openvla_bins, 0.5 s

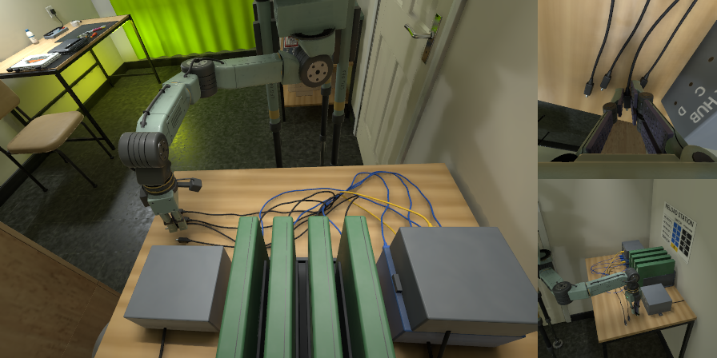R -239 113 663, -1 69 72, 26 70 -66, 11. Camera 592, -11 -66 -74

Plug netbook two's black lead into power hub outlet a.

164 126 120 117 65 57 0
